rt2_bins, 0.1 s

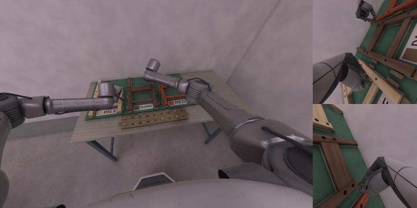R 865 -99 83, 14 -28 -95, 91 42 1, 1, tips 16 37 134, 18 61 136, 7 48 72, -11 45 64. L 701 180 71, 12 29 -95, -94 34 -1, 0, tips 17 -39 134, 18 -58 136, 7 -49 68, -11 -47 60. Base. Camera 133 -12 638, 63 -11 -77, -17 -98 0

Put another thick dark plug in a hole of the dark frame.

0 128 128 123 128 127 128 255 128 128 128 128 128 128 128 128 128 128 128 128 128 126 126 126 126 128 255 128 128 128 128 128 128 128 128 128 128 128 128 128 128 128
